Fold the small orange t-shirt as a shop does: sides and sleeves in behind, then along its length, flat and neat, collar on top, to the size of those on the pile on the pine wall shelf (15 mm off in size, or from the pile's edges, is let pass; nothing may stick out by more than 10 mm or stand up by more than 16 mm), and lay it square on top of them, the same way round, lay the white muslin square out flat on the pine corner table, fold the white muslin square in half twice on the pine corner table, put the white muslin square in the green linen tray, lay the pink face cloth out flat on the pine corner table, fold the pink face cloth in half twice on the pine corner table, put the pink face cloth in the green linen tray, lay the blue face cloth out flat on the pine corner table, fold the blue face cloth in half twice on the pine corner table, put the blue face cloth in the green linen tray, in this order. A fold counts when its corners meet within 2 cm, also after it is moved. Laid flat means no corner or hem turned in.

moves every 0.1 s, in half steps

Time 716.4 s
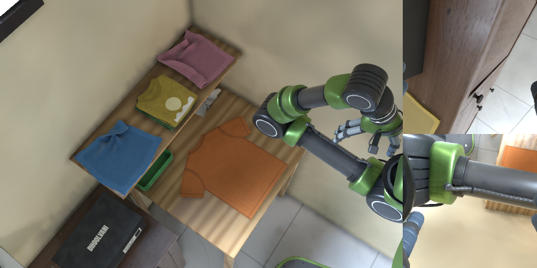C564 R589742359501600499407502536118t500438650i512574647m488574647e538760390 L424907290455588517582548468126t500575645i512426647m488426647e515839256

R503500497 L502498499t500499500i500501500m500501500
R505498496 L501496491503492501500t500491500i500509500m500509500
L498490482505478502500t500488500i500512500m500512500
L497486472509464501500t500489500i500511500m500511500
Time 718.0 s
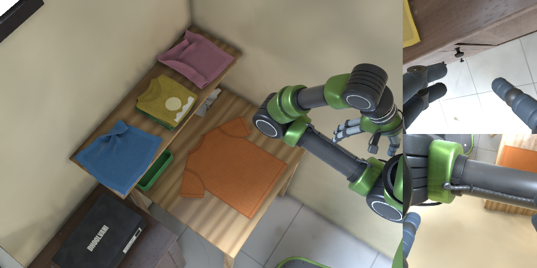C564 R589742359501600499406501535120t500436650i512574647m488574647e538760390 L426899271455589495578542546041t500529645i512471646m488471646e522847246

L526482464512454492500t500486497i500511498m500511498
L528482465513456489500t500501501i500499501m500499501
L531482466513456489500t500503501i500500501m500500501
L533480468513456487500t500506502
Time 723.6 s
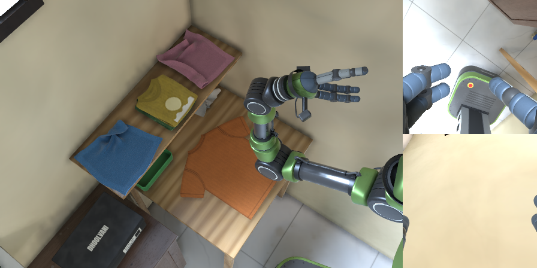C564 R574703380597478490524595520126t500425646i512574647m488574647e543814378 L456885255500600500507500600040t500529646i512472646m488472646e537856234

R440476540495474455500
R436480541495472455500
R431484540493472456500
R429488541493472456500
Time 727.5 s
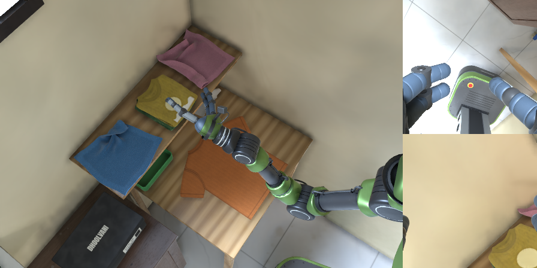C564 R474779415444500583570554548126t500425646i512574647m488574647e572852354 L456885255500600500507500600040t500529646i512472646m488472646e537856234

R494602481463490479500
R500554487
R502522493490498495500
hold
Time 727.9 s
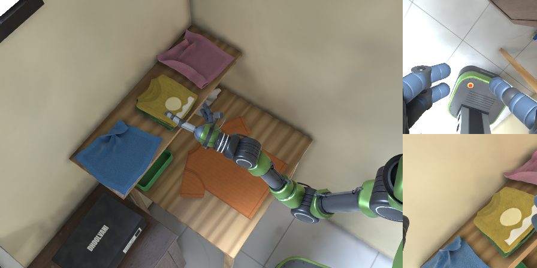C564 R473792412441518579573554542126t500425646i512574647m488574647e575854352 L456885255500600500507500600040t500529646i512472646m488472646e537856234

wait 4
R503498501
hold
hold
hold
R484520472496492493500t500505500i500495500m500495500
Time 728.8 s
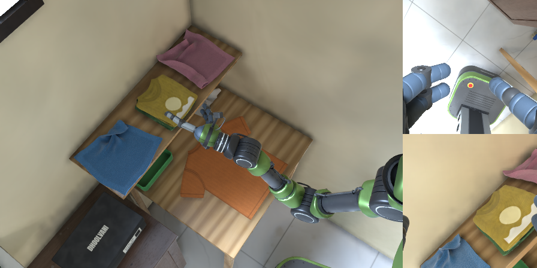C564 R473792412441518578573554542126t500425646i512574647m488574647e574853352 L456885255500600500507500600040t500529646i512472646m488472646e537856234

R467544441489484487500t500512500i500488500m500488500
R455564416485478482500
R453570404485476480500t500511499i500489499m500489499
R455572399484474478500t500511499i500489499m500489499
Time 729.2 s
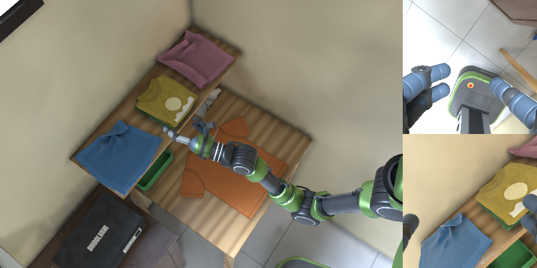C564 R467801402436528571573551546107t500437646i512561647m488561647e574854350 L456885255500600500507500600040t500529646i512472646m488472646e537856234

R460574395484474478500t500511500i500489500m500489500
R466572395484474478500t500512500i500488500m500488500
R472572391486474477500t500513500i500487500m500487500
R475572390485472475500t500512500i500488500m500488500
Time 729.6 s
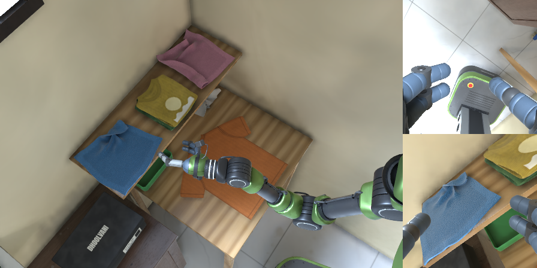C564 R460812385431541559572547552079t500451645i512547647m488547647e575855345 L456885255500600500507500600040t500529646i512472646m488472646e537856234

R479574389487472475500t500512500i500488500m500488500
R485572389487474475500t500512500i500488500m500488500
R491572387487474475500t500512500i500488500m500488500
R497570387489474474500t500504500i500497500m500497500
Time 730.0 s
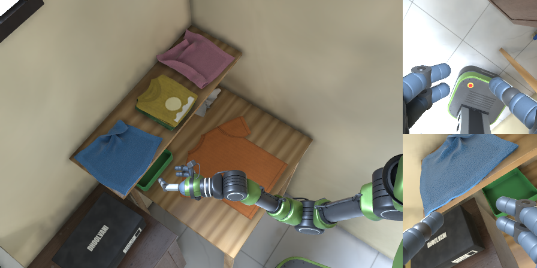C564 R457824367430554546570541559051t500465645i512534647m488534647e575855342 L456885255500600500507500600040t500529646i512472646m488472646e537856234

R501570386489474474500t500514497i500489498m500489498
R508568385489474474500t500503500i500498500m500498500
R513568384489472474500t500514497i500489498m500489498
R518568384491472473500t500497501i500500501m500500501
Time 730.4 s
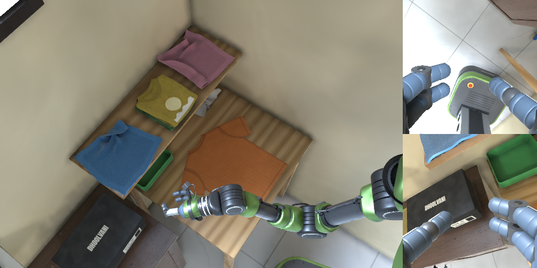C564 R457834351432565535567535565037t500473644i512528646m488528646e576856338 L456885255500600500507500600040t500529646i512472646m488472646e537856234

R523568387491472473500t500497501
R529566387493472473500
R535564387493474473500
R540564387493472473500i500501500m500501500
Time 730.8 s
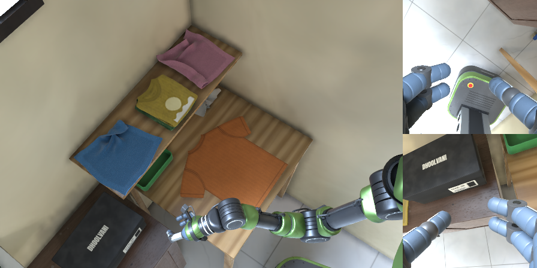C564 R461847331439577521561528575039t500471645i512527647m488527647e578857334 L456885255500600500507500600040t500529646i512472646m488472646e537856234

R545562390495472472500
R550562392495472472500
R556562392497472472500
R561560395497472472500
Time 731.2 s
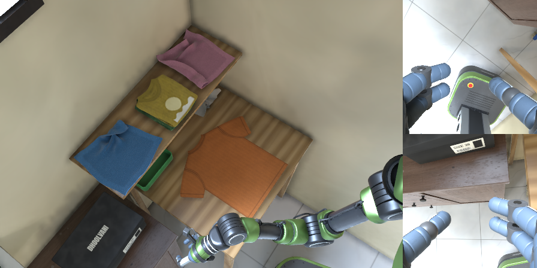C564 R468857313449585510553521582040t500471645i512528647m488528647e580857331 L456885255500600500507500600040t500529646i512472646m488472646e537856234

R566558397497472472500
R571556400498472469500
R577556402498470469500
R582554405500470468500
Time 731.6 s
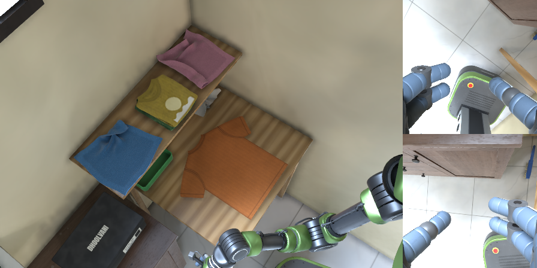C564 R479867297462593503542514589040t500471645i512528647m488528647e582858328 L456885255500600500507500600040t500529646i512472646m488472646e537856234

R585552410500470470500
R591552412500470470500
R596550417502470470500
R601548419502468470500
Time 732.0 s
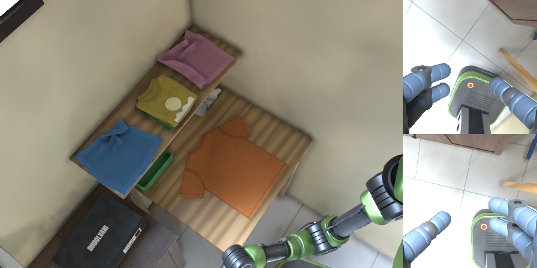C564 R493875282478597499529508595040t500471645i512528647m488528647e585859325 L456885255500600500507500600040t500529646i512472646m488472646e537856234

R605546424504468469500
R609544429504468469500
R608540438506468468500
R581528458505476477500
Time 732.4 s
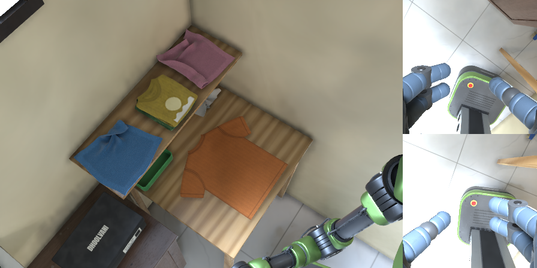C564 R510882271494600499513502599040t500471645i512528647m488528647e588859323 L456885255500600500507500600040t500529646i512472646m488472646e537856234

R549516477502486487500
hold
hold
hold
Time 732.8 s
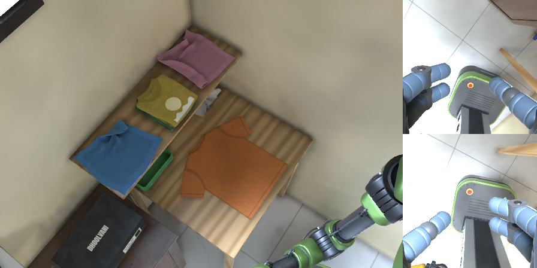C564 R516885268500600500507500600040t500471645i512528647m488528647e589860322 L456885255500600500507500600040t500529646i512472646m488472646e537856234

R503498501
L503498501 B500500499
B503496493
B507489480
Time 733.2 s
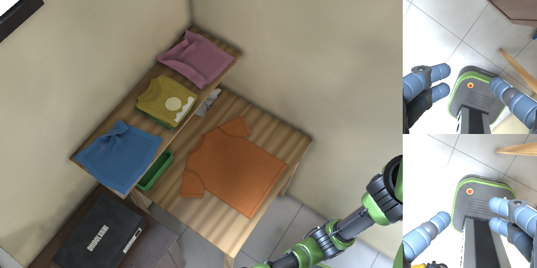C564 R515885270500600500508500600040t500471645i512528647m488528647e589860323 L455885258500600500508500600040t500529646i512472646m488472646e536856235

B511481465
B515473452
B519467442
B521462434
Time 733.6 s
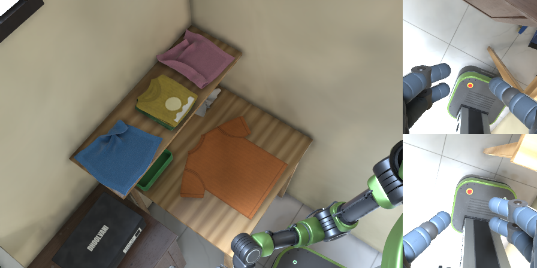C564 R513885299500600500523500597040t500471645i512528647m488528647e594860338 L453885297501600500523500597040t500529646i512472646m488472646e530856258

B522460429
B522458426
B522459427
B521461430
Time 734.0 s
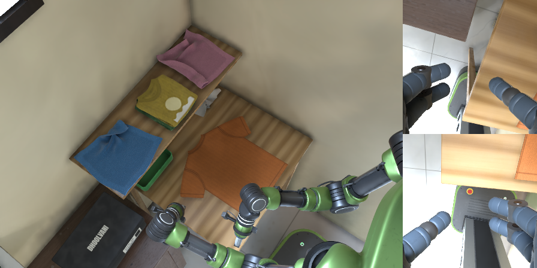C564 R519885341500600500544500590040t500471645i512528647m488528647e606860361 L459885352500600500544500590040t500529646i512472646m488472646e526856297

B519465437
B516471446
B513477458
B509485472
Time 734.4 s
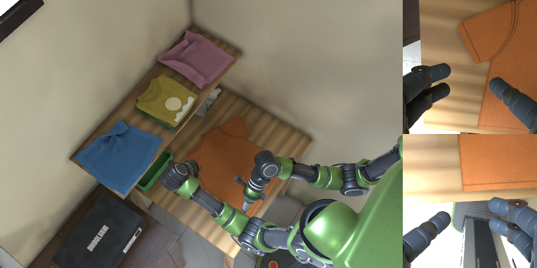C564 R529884368500600499557501582040t500471645i512528647m488528647e618860376 L471885388500600499557500582040t500529646i512472646m488472646e529856326

B505493486
hold
hold
hold
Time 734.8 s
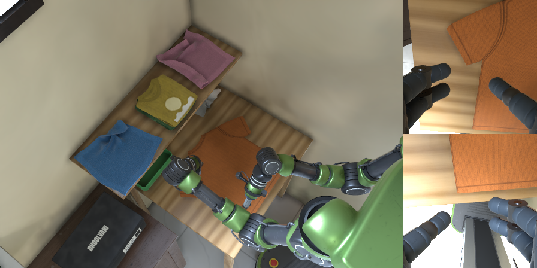C564 R529884369500600500558500581040t500471645i512528647m488528647e620860378 L472885390500600500558500581040t500529646i512472646m488472646e529856330

hold
hold
hold
hold
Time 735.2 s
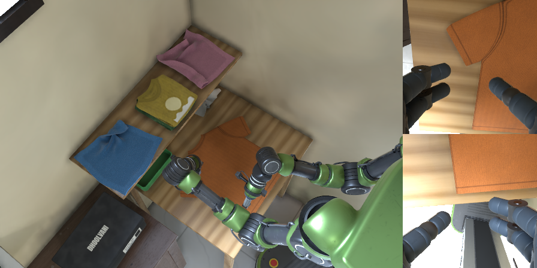C564 R529885370500600500558500581040t500471645i512528647m488528647e620860378 L472885390500600500558500581040t500529646i512472646m488472646e529856330

hold
hold
R502506499e498506501 L502504499e499506503
R503520501e498520501 L503520501e499520503
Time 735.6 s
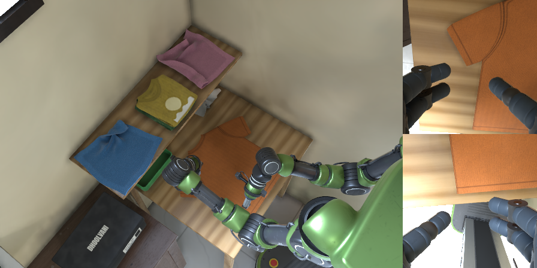C564 R529885370500600500558500581040t500471645i512528647m488528647e620860378 L472885390500600500558500581040t500529646i512472646m488472646e529856330

R504538501e500538500 L504538501e498538501
R504554501e500550500 L504554501e500550500
R502562499e502556499 L504562499e500556500
R502560499e500556500 L502558499e500556500
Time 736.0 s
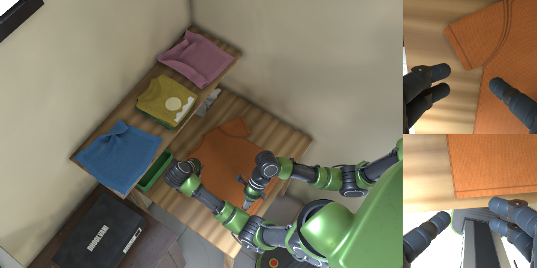C564 R529893370500600500558500581040t500471645i512528647m488528647e620866378 L472894390501600500558500581040t500529646i512472646m488472646e530863330

R502546499e496554501 L502546499e497554503
R502528499
hold
hold
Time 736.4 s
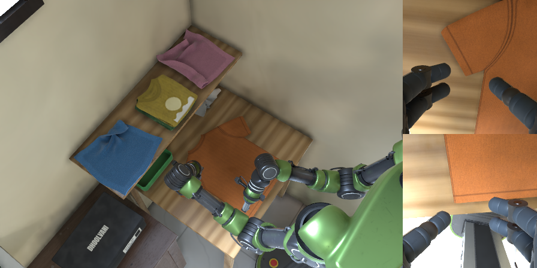C564 R529898370500600500558500581040t500471645i512528647m488528647e620873378 L472898390500600500558500581040t500529646i512472646m488472646e529869330

hold
R504502499t500501500i500499500m500499500 L502502499500498500500t500499500i500501500m500501500
R502512495502500499500t500505500i500495500m500495500 L497510497500490500500t500497500
R502526489505500496500 L492520496502478499500t500491498i500506499m500506499
R501536485507500496500t500505500i500495500m500495500 L489528493501470497500t500497500i500502500m500502500
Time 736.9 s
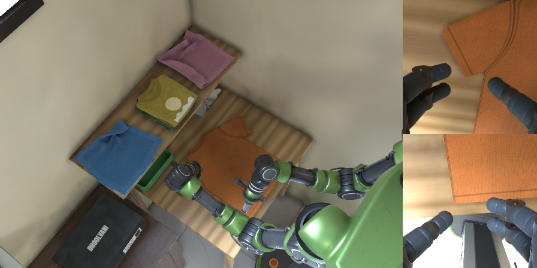C564 R529900369501600500558499581033t500474645i512525647m488525647e620873378 L471900390501600500554500584036t500526645i512473646m488473646e530870330

R501540483509500495500t500507498i500495499m500495499 L487532492503466497500t500492498i500507499m500507499
R501542483509500495500t500501500i500499500m500499500 L487532492503464497500t500503501i500499501m500499501
R501542483509500495500 L487534492504464499500
R501544483507500496500 L487534494504464499500t500505501
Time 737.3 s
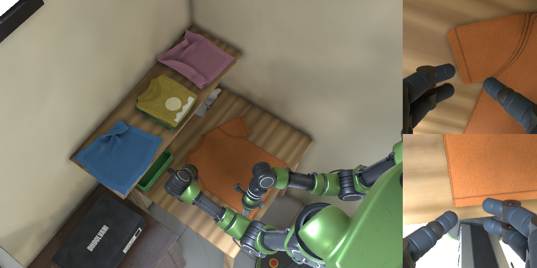C564 R529906367504600505558493581027t500478645i512522646m488522646e620873376 L469905389503600502538498593031t500524645i512476647m488476647e532871327

R501542483507500496500 L487534494502464499500i500499500m500499500
R502538487 L487532492502464499500
R502534493 L487534492502466499500
R501530497 L492534494502476499500
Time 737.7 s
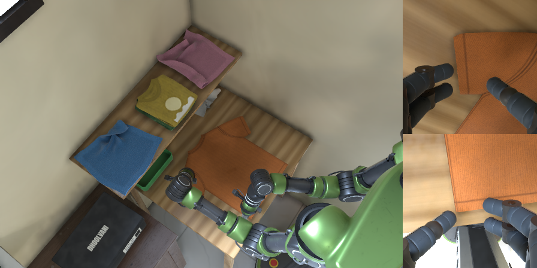C564 R528913365506599508558490581028t500477645i512522646m488522646e620873375 L466910388503600503519496598034t500526645i512475647m488475647e534872325

R502530499 L495536498502486499500
R502528499 L499536498
R502528499 L502536499
R502526499 L502536499
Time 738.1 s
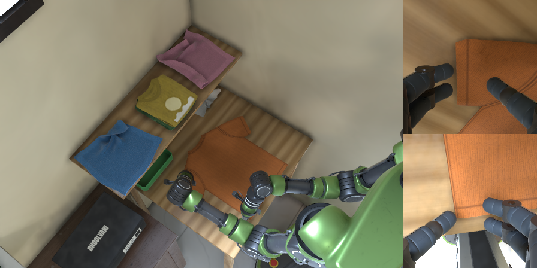C564 R528918365506599508558490581028t500477645i512522646m488522646e621873375 L465916388503600504513495599034t500527645i512475647m488475647e535873324

R504524499 L502534499
R504518499 L504524499
L504514499
hold
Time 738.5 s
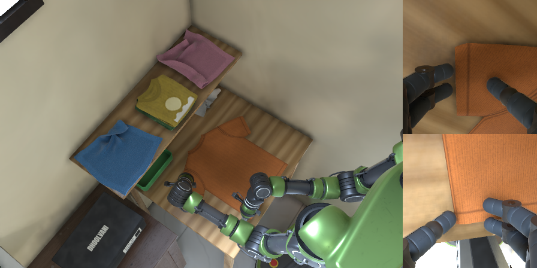C564 R528921364506599508558490581028t500477645i512522646m488522646e621874375 L465921388503600504513495599034t500527645i512475647m488475647e535873324

hold
hold
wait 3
R503500501 L503496503
hold
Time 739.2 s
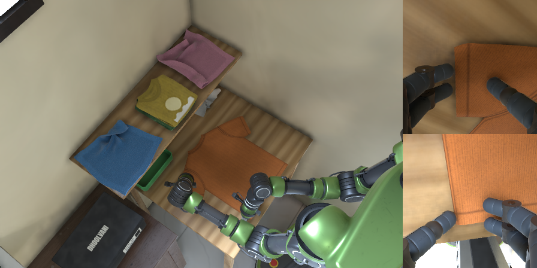C564 R528921364506599508558490581028t500477645i512522646m488522646e621874375 L465921388503600504513495599034t500527645i512475647m488475647e536873324

hold
hold
hold
R499504503 L502504499
R497510503 L502508499
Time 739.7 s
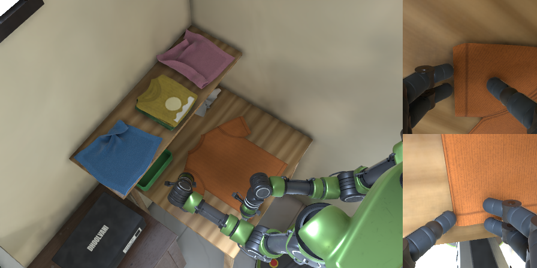C564 R528922365506599508558490581028t500477645i512522646m488522646e621874375 L465921388503600504513495599034t500527645i512475647m488475647e535873324

L502510499
hold
L504502499
hold
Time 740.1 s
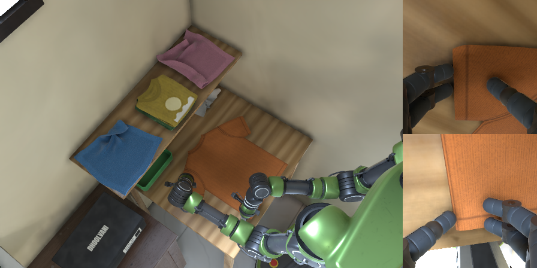C564 R528923365506599508558490581028t500477645i512522646m488522646e621874375 L465923388503600504513495599034t500527645i512475647m488475647e535873324

hold
hold
R503502501 L502500499
R503504501 L502504499
hold
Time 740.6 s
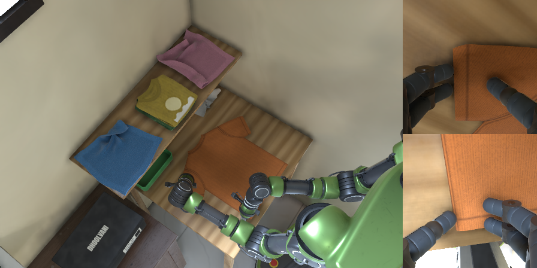C564 R528923365506599508558490581028t500477645i512522646m488522646e621874375 L466923388503600504513495599034t500527645i512475647m488475647e536873324

hold
R503504501
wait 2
R505504502t500504500i500495500m500495500 L503500503t500495500i500504500m500505500
R506504504 L502500506
